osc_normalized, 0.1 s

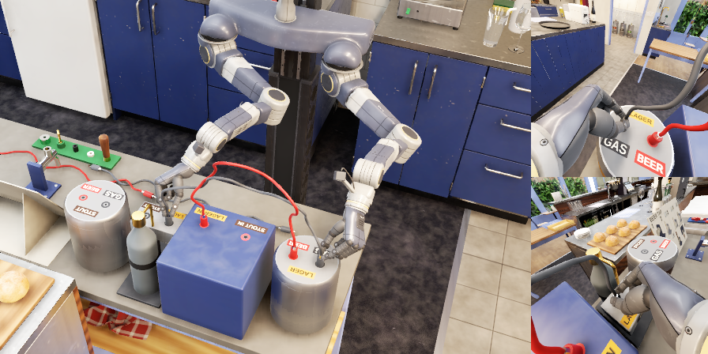R 711 -87 230, 66 24 -71, 35 -94 0, 0, tips 17 35 125, 16 54 126, 7 45 63, -10 42 56, -22 42 51. L 718 360 253, 45 -54 -72, -77 -64 0, 0, tips 18 -34 125, 18 -52 126, 6 -45 62, -10 -43 56, -22 -42 51. Base. Camera 1796 556 1488, -70 -24 -67, -35 94 3

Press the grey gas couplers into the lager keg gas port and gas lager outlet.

[-0.005, -0.002, 0.003, 0.000, 0.000, 0.000, 1.00, 0.000, 0.000, 0.000, 0.000, 0.000, 0.000, 0.000, 0.000, 0.000, 0.000, 0.000, 0.000, 0.000, 0.000, 0.000, -0.006, 0.000, 0.006, 0.000, 0.000, 0.000, 1.00, 0.000, 0.000, 0.000, 0.000, 0.000, 0.000, 0.000, 0.000, 0.000, 0.000, 0.000, 0.000, 0.000, 0.000, 0.000, 0.000, 0.000, 0.000]
